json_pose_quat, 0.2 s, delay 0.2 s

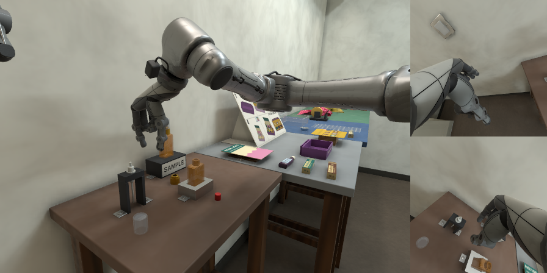R 669 -268 152, -2 -3 -100, 91 -41 -1, 23, tips 14 24 134, 17 78 136, 7 47 80, -11 43 71. L 691 53 318, 0 0 -100, -100 0 0, 104, tips 9 10 133, 25 -112 135, 6 -113 135, -11 -113 131. Camera 446 204 292, 19 -95 -24, -98 -20 1
{"right": {"position": [0.669, -0.268, 0.152], "rotation": [0.004, 0.841, 0.541, -0.017], "gripper": 0.023, "thumb": [0.014, 0.024, 0.134], "index": [0.017, 0.078, 0.136], "middle": [0.007, 0.047, 0.080], "ring": [-0.011, 0.043, 0.071]}, "left": {"position": [0.691, 0.053, 0.318], "rotation": [0.000, -0.708, 0.707, 0.002], "gripper": 0.104, "thumb": [0.009, 0.010, 0.133], "index": [0.025, -0.112, 0.135], "middle": [0.006, -0.113, 0.135], "ring": [-0.011, -0.113, 0.131]}}

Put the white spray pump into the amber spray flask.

{"right": {"position": [0.707, -0.234, 0.139], "rotation": [0.000, 0.841, 0.541, -0.001], "thumb": [0.014, 0.023, 0.134], "ring": [-0.011, 0.043, 0.070]}, "left": {"position": [0.690, 0.054, 0.318], "rotation": [0.000, -0.708, 0.707, 0.001]}}
